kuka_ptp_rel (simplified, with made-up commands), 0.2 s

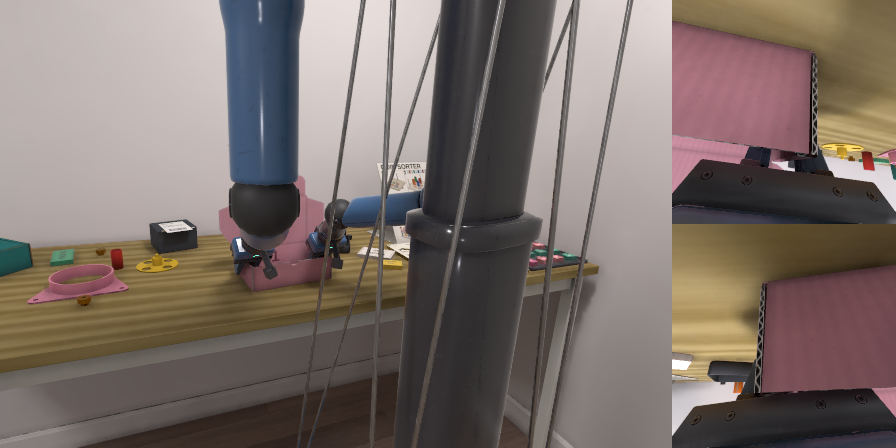R joints -29 -7 85 -32 -47 44, 480 -96 807, 65 -9 -76, 3 100 -9, 26. L joints -20 -10 88 -21 -38 30, 491 114 817, 68 -2 -73, 4 100 1, 29. Torso joints 781. Base. Camera -452 420 1194, 82 -51 -25, -52 -86 3

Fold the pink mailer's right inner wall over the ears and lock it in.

R: PTP_REL {A1 1.75, A2 -2.43, A3 7.30, A4 7.90, A5 -1.55, A6 -5.94}
R: GRIP(29.1)
L: PTP_REL {A1 0.60, A2 -0.57, A3 4.48, A4 3.90, A5 -4.93, A6 -4.47}
SET_base({forward 0.0, left 0.2, turn_left 0.05})
